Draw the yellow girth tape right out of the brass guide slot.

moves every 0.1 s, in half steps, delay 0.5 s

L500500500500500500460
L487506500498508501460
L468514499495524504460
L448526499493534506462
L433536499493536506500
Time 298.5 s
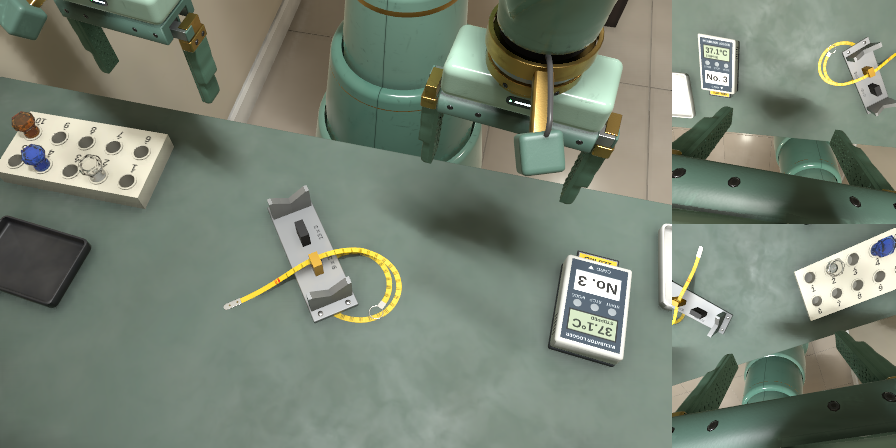C561 R448607351500600500408500538110e403518396 L530606318500600500407500537110e558568382

L423544502493536506500
L421546501494538508500
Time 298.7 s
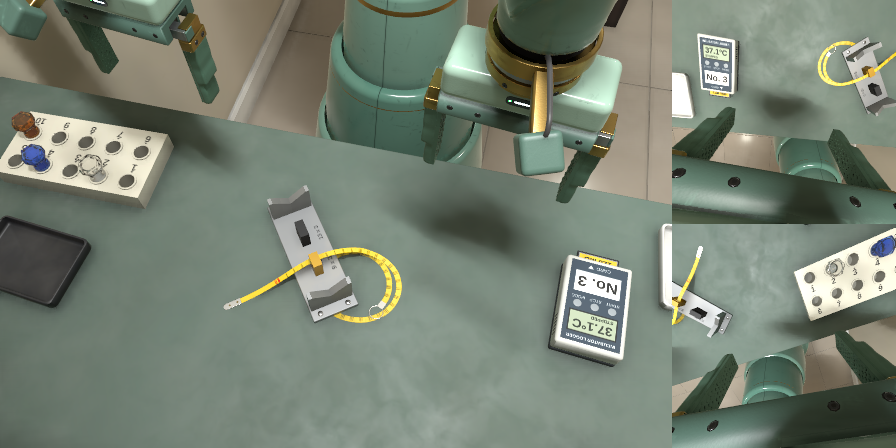C561 R448607351500600500408500538110e403518396 L529606318500600500408500539074e558568382

L423546500494538508500
L423546500494536508500
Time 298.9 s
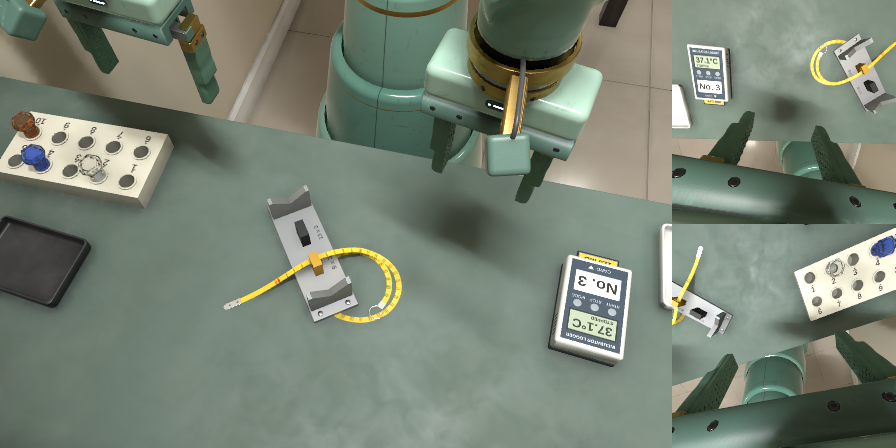C561 R448607351500600500408500538110e403518396 L525608318498600498412499547050e560568381

L425550502494536508500
L428556503492538509500
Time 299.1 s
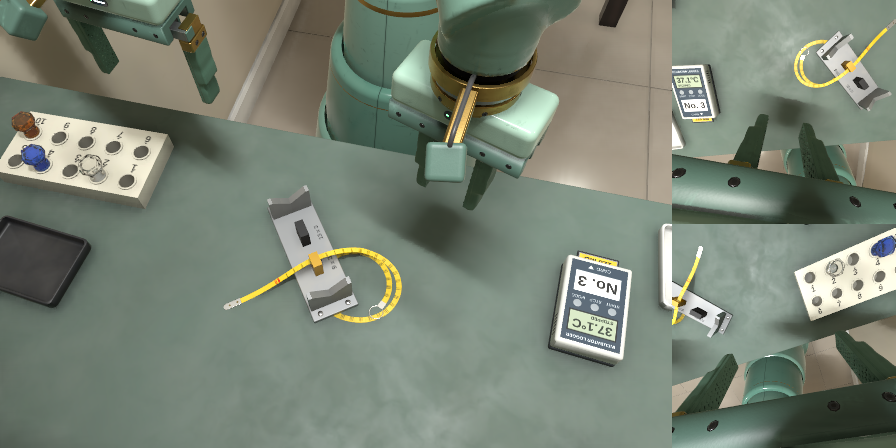C561 R448607351500600500408500538110e403518396 L516613318496600496420499560036e561567377

L442554503492538509500
L461548501494538508500
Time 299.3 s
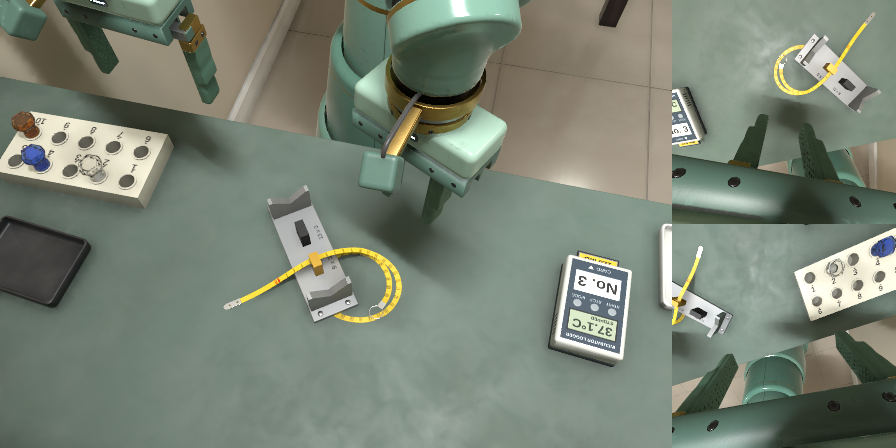C561 R448607351500600500408500538110e403518396 L510617318494600496427498568036e561566375

L479532500495528506500
L492514500
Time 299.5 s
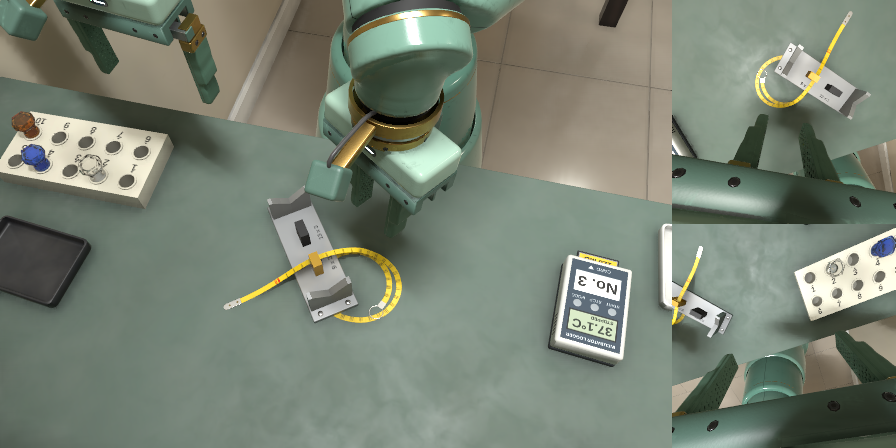C561 R448607351500600500408500538110e403518396 L502622318491599495436498577036e559565372

R501498502
hold
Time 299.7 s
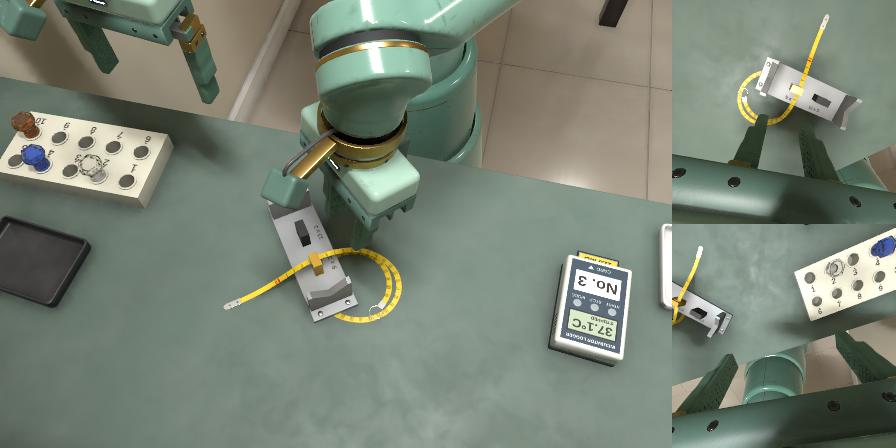C561 R448607351500600500408500538110e403518396 L495629318488599494447499585036e556563369

L501500502498500501494
L502512501
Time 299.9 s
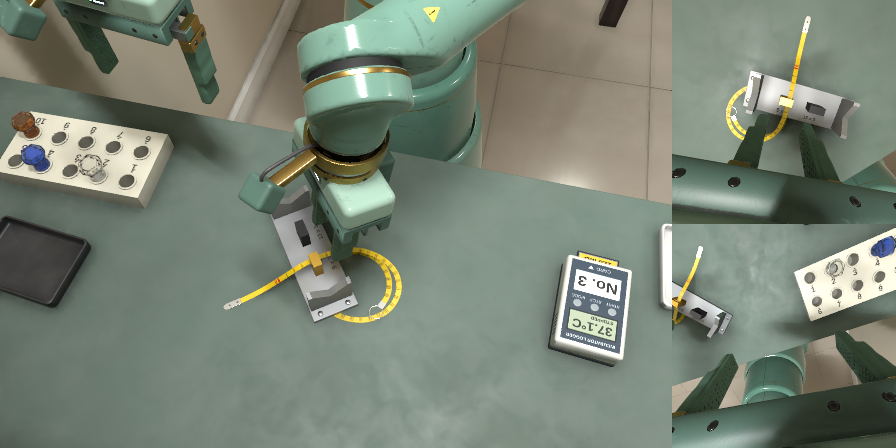C561 R448607351500600500408500538110e403518396 L492633318485599494458499591036e554561366

L503530503501496502494
L503542503501496502500
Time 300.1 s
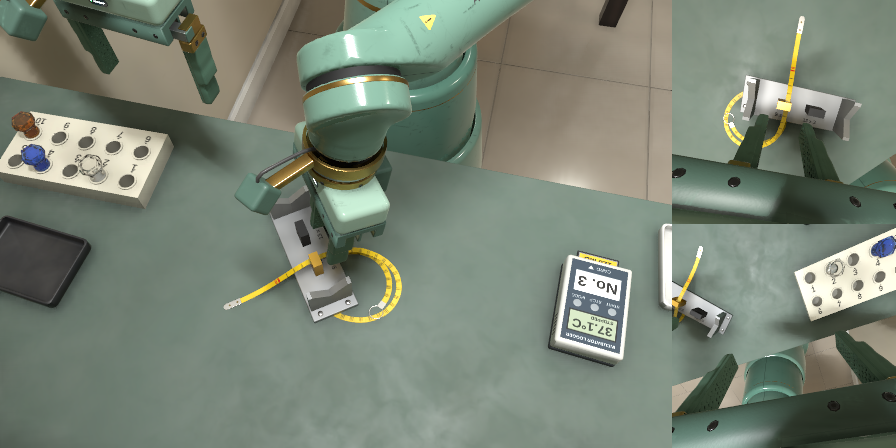C561 R448607351500600500408500538110e403518396 L492634318484599494461500592036e553561365

L501542504
L501532504
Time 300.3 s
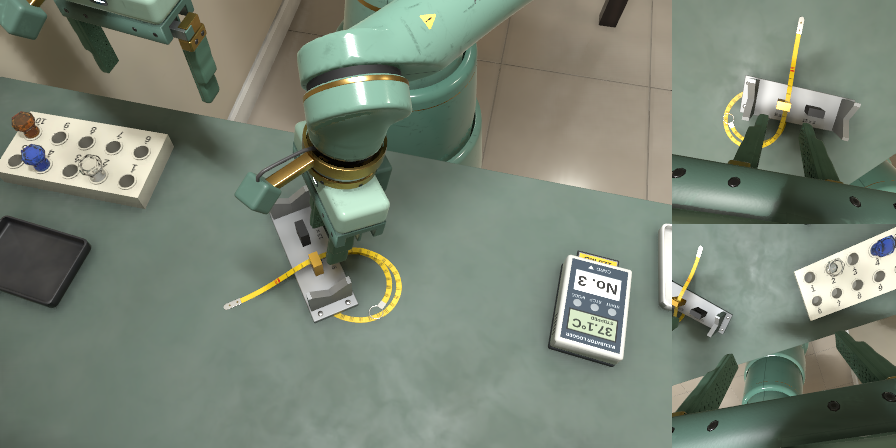C561 R448607351500600500408500538110e403518396 L491634318484599493461500592036e553561365

L501520502
L502508499
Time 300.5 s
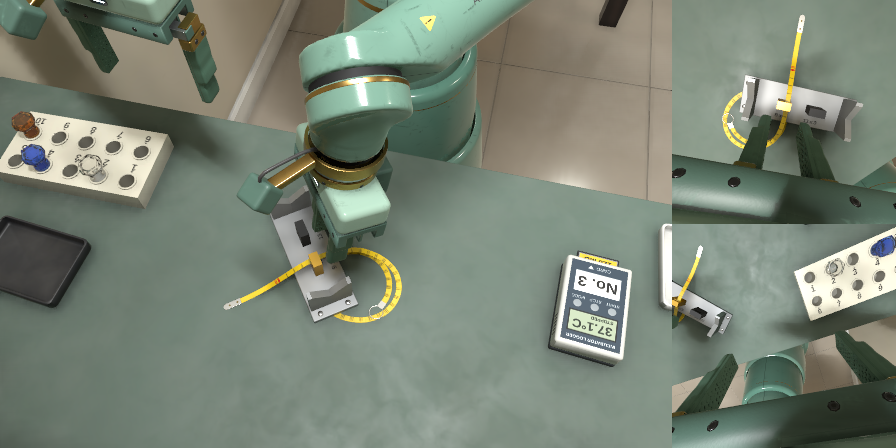C561 R448607351500600500408500538110e403518396 L492637318484598493460500592024e553561366

hold
hold
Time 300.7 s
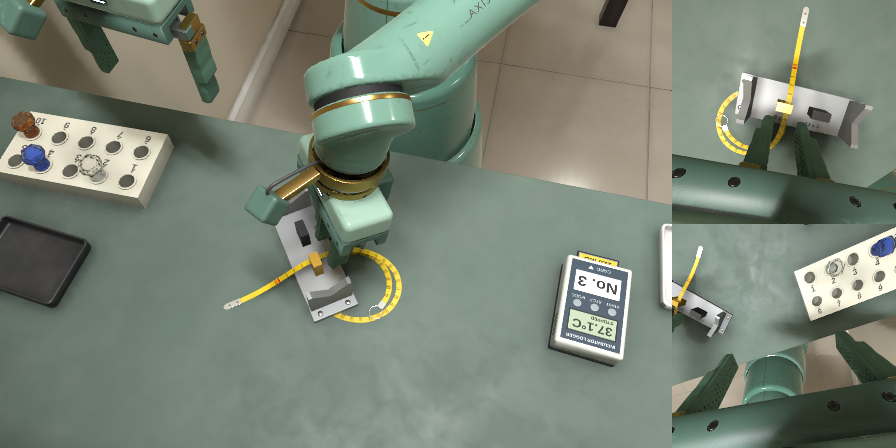C561 R448607351500600500408500538110e403518396 L492641318484598493459500591024e553561365

L500500500500500500476
hold
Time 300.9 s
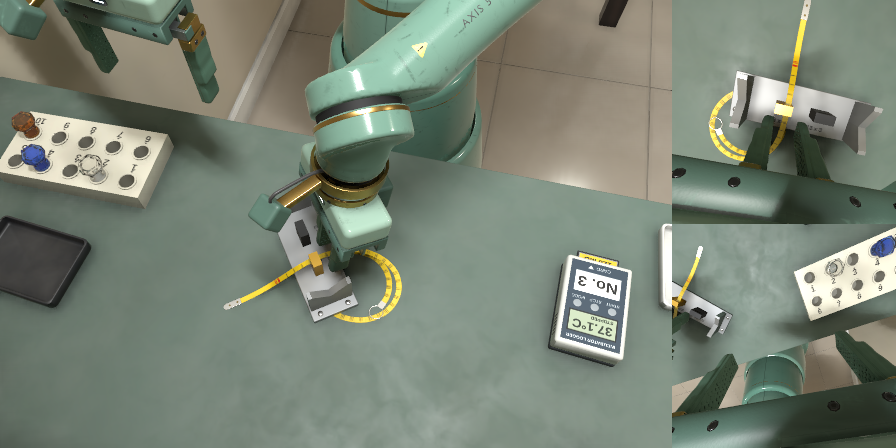C561 R448607351500600500408500538110e403518396 L492644318484598493459500591024e551560365

hold
L501498502
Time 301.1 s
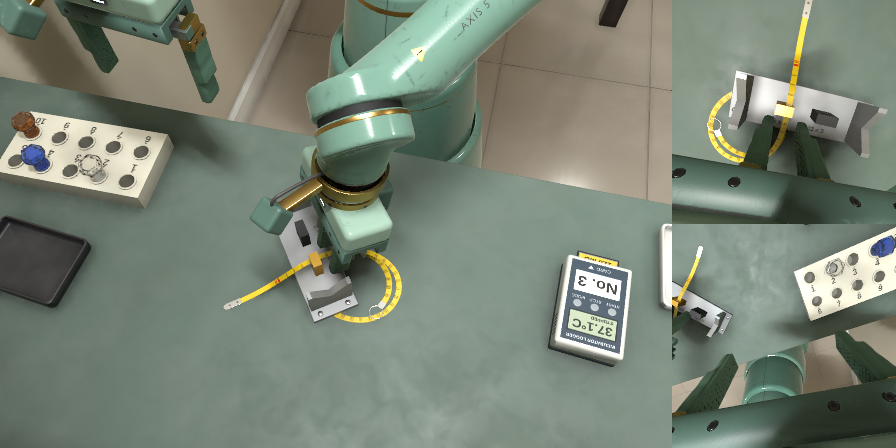C561 R448607351500600500408500538110e403518396 L492645318484598493459500591024e551560365

hold
hold
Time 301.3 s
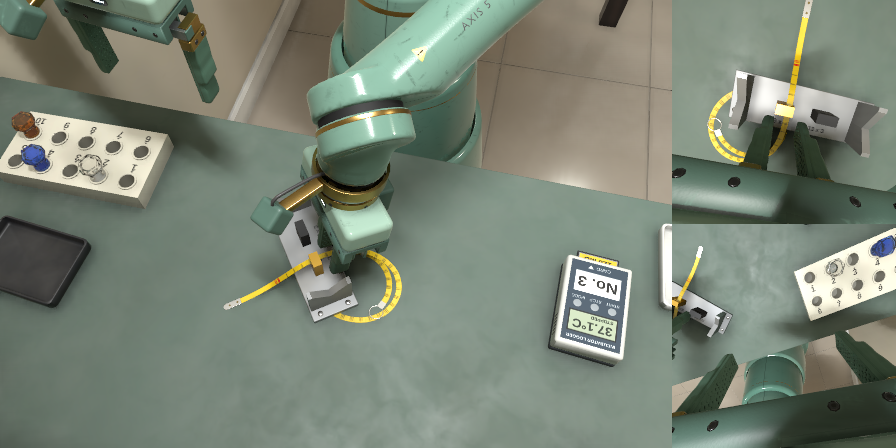C561 R448607351500600500408500538110e403518396 L492645318484598493459500591019e551560365

hold
hold
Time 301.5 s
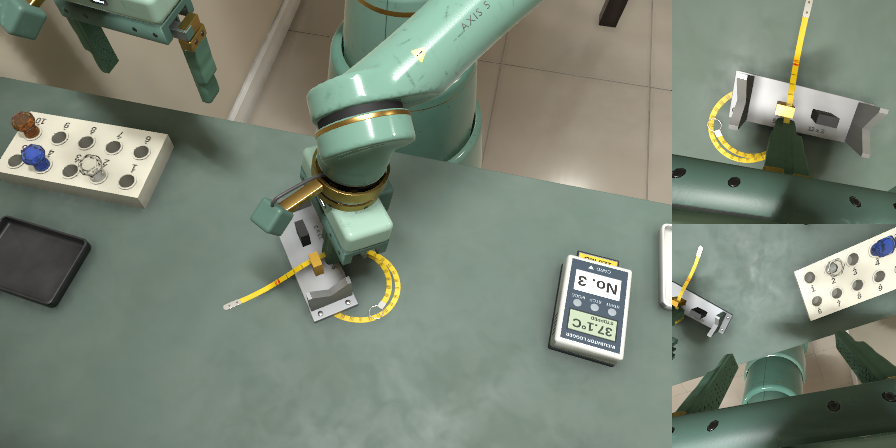C561 R448607351500600500408500538110e403518396 L492645318484598493459500591000e550560365

hold
hold
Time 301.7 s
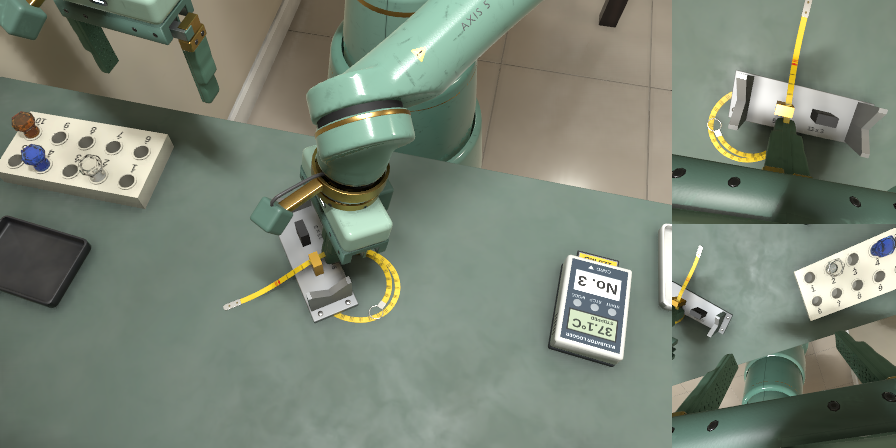C561 R448607351500600500408500538110e403518396 L492645318484598493459500591000e551560365

L514498504500502500500
L530498510499506498500
L551498516499512498500
L562496519500520500500
L574498515500526500500
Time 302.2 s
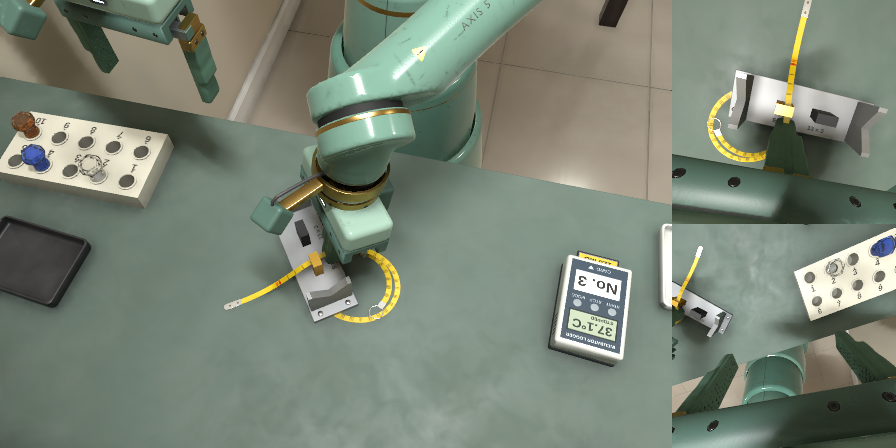C561 R448607351500600500408500538110e403518396 L492645318484598493459500591000e551560365

L574498511502532499500
L570500502502536499500
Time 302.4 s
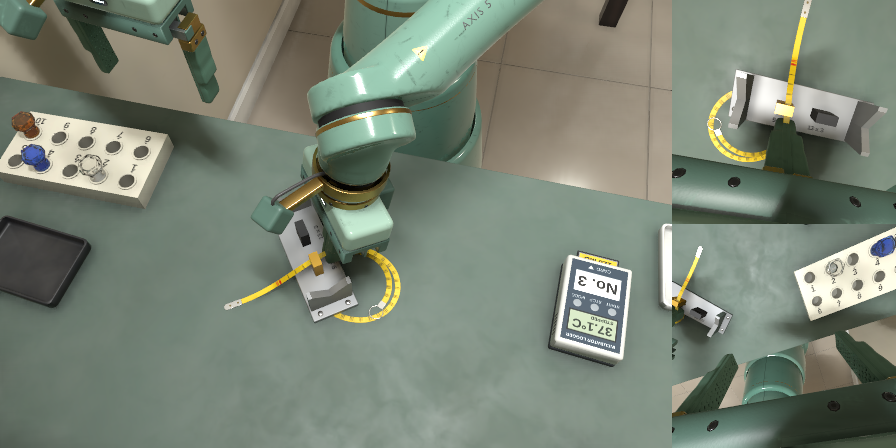C561 R448607351500600500408500538110e403518396 L493644319484598493460500591000e552560365

L567502492502538499500
L563502479500538500500
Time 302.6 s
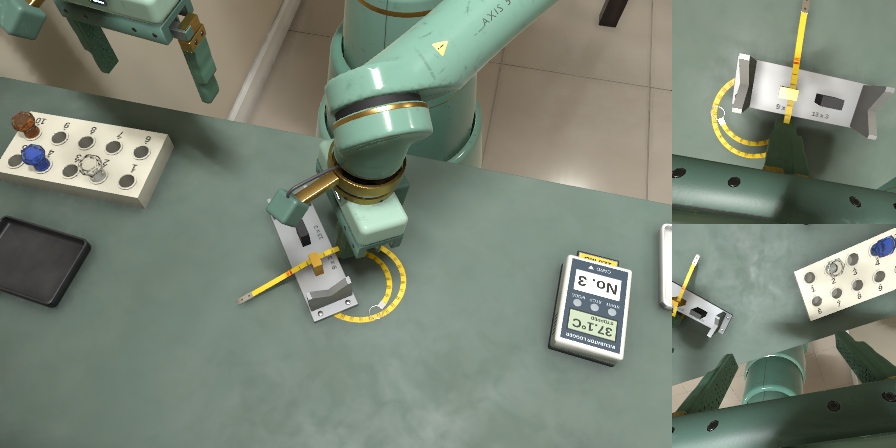C561 R448607351500600500408500538110e403518396 L498644320484598493463501593000e557562367

L559502466500538500500
L551504453500538500500
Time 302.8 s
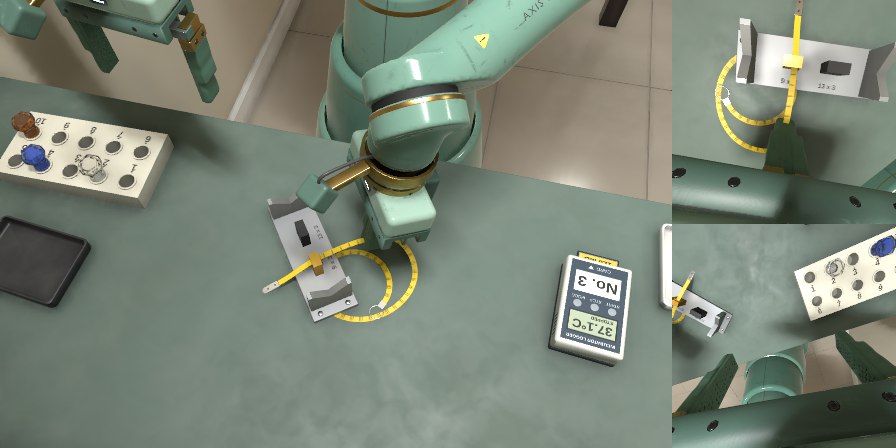C561 R448607351500600500408500538110e403518396 L505644322483598494472501596000e565564369

L543506443502540499500
L529508437502540499500
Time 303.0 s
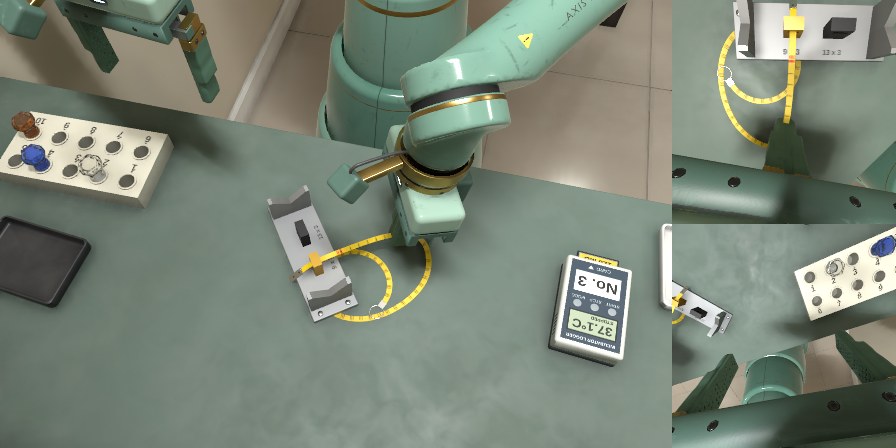C561 R448607351500600500408500538110e403518396 L512643323483598497484500599000e572565369

L520508434499538498500
L509504445499534498500
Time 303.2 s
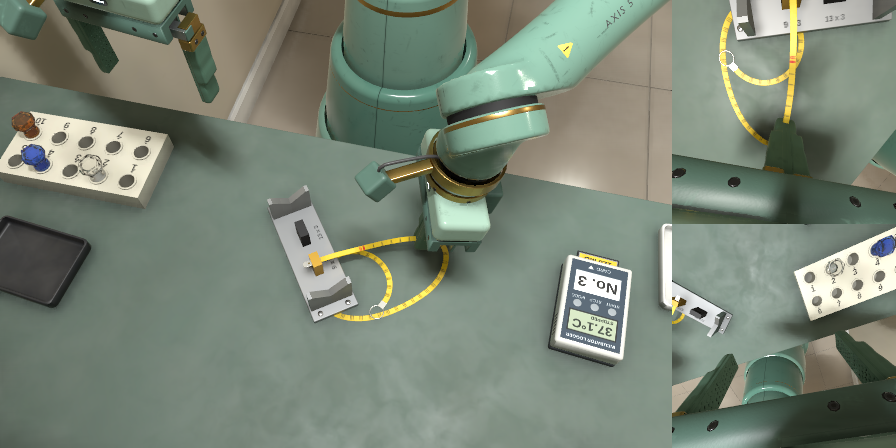C561 R448607351500600500408500538110e403518396 L519644321483598499498500600000e577564367

L501502460500528500500
L497500478498518501500
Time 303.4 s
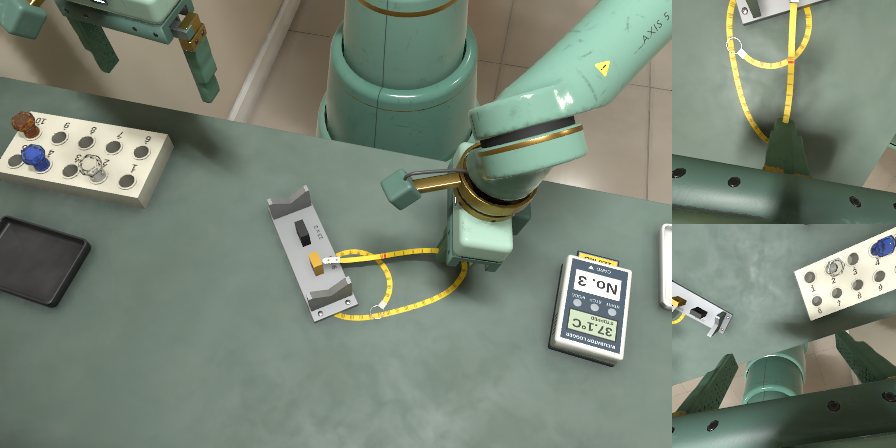C561 R448607351500600500408500538110e403518396 L525644316482598502512501599000e579562363

hold
hold
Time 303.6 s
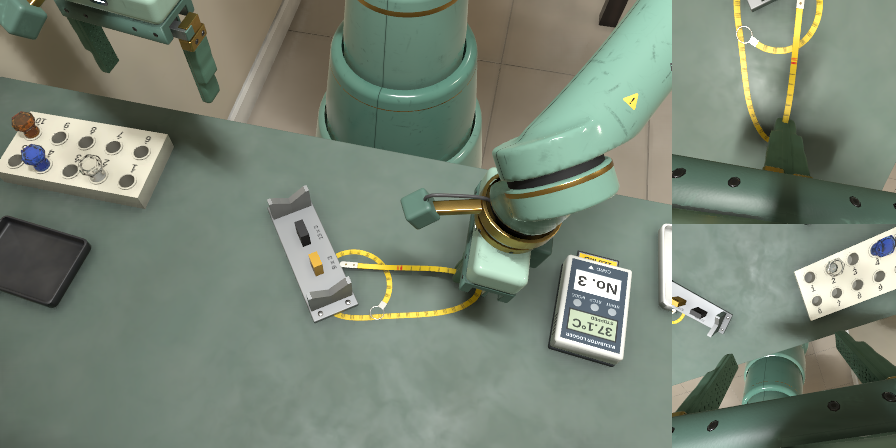C561 R448607351500600500408500538110e403518396 L528645310483598505526500597000e577559358

hold
hold
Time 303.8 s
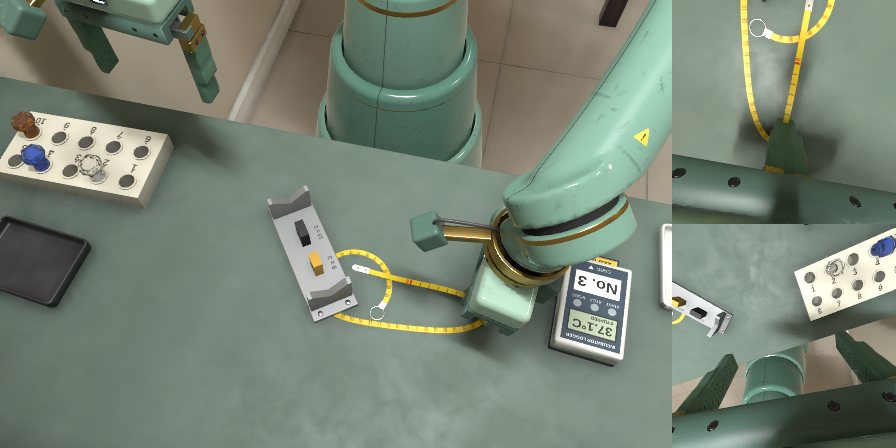C561 R448607351500600500408500538110e403518396 L529646303484598507538500593000e571556353

hold
L500500500500500500522
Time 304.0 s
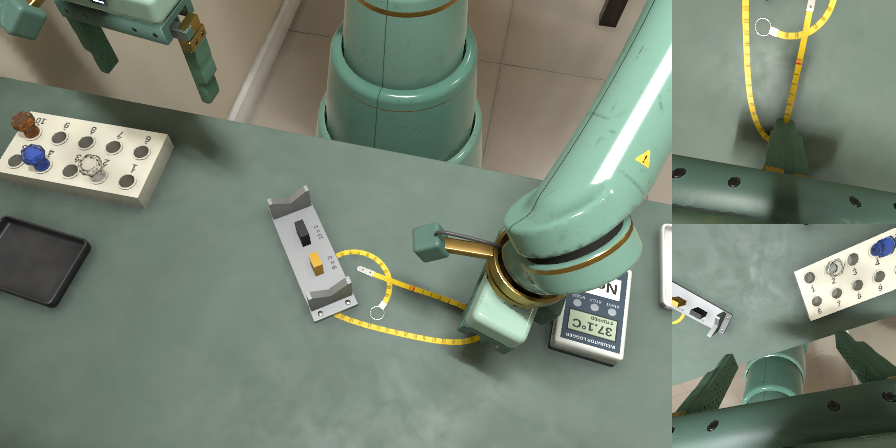C561 R448607351500600500408500538110e403518396 L529646300484598508545500589000e567553350

hold
hold
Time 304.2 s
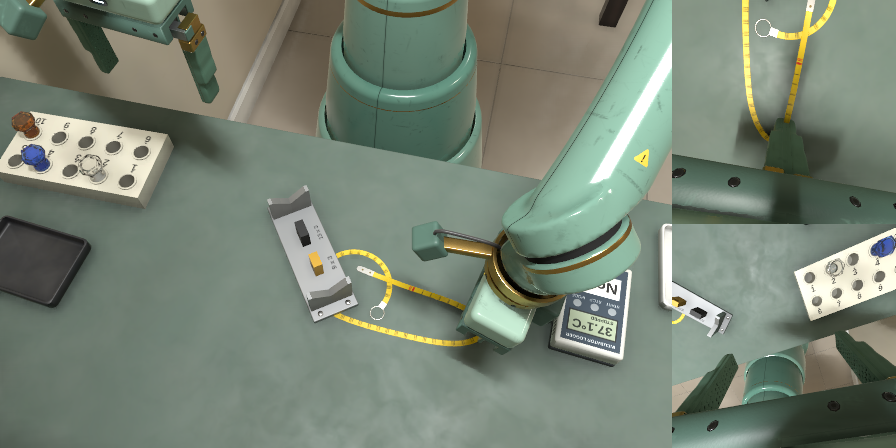C561 R448607351500600500408500538110e403518396 L529646301484598507545500589000e567553350

hold
L501494502500500500504
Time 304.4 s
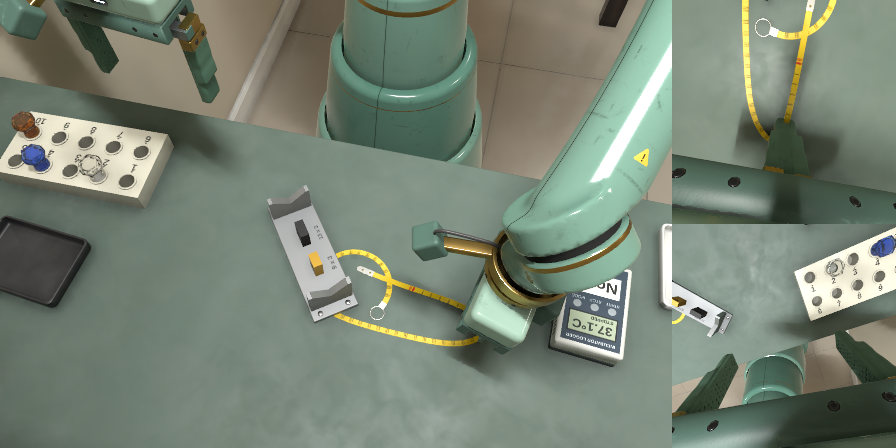C561 R448607351500600500408500538110e403518396 L529646301484598507545501589000e568553350

L500476500
L502454499500500500540
